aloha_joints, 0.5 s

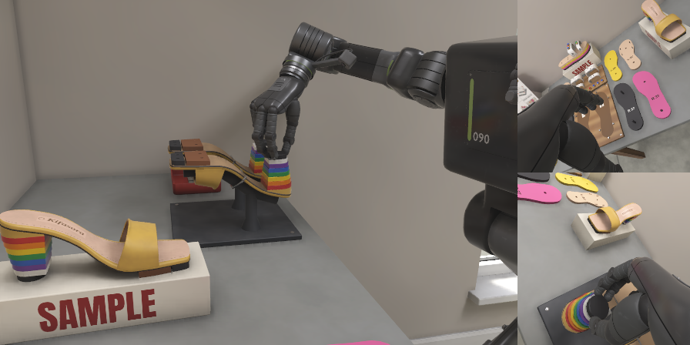R joints 126 73 -106 134 81 -62 40, 404 -216 164, 1 1 -100, 90 44 2, 28, tips 14 24 124, 25 67 126, 6 68 125, -10 40 60, -21 39 55. L joints 119 70 -57 133 100 -107 63, 325 265 315, 0 0 -100, -100 0 0, 96, tips 15 12 123, 21 -106 124, 4 -106 125, -13 -107 122, -28 -104 102. Torso joints 216. Base. Camera 708 534 343, -32 -91 -27, -94 33 1
[2.078, 1.230, -1.001, 2.323, 1.738, -1.868, 1.095, 1.00, 0.015, 0.012, 0.123, 0.021, -0.106, 0.124, 0.004, -0.106, 0.125, -0.013, -0.107, 0.122, -0.028, -0.104, 0.102, 2.194, 1.272, -1.859, 2.339, 1.411, -1.074, 0.691, 0.29, 0.014, 0.024, 0.124, 0.025, 0.067, 0.126, 0.006, 0.068, 0.125, -0.010, 0.040, 0.060, -0.021, 0.039, 0.055, 0.216, 0.000, 0.000, 0.000]

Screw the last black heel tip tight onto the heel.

[2.078, 1.230, -1.001, 2.324, 1.738, -1.868, 1.095, 1.00, 0.015, 0.012, 0.123, 0.021, -0.106, 0.124, 0.004, -0.106, 0.125, -0.013, -0.107, 0.122, -0.028, -0.104, 0.102, 2.199, 0.889, -1.851, 2.373, 1.274, -1.709, 1.984, 0.13, 0.017, 0.035, 0.122, 0.023, 0.059, 0.124, 0.006, 0.061, 0.123, -0.011, 0.042, 0.056, -0.021, 0.040, 0.052, 0.216, 0.000, 0.000, 0.000]
